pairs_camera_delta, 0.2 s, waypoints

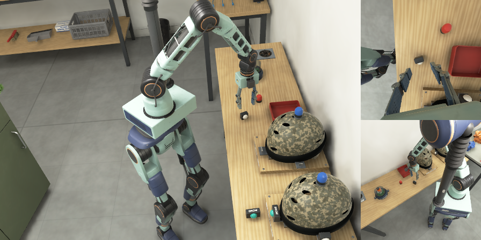R 328 -87 1763, 11 72 68, 95 -28 15, 62. Base. Camera 1290, -12 -72 -68

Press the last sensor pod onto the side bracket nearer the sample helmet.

position x=-5 y=+14 z=+30 rotation rx=-0.4 ry=-2.2 rz=-2.0 | base forward=+0 left=+0 turn_left=+0.0
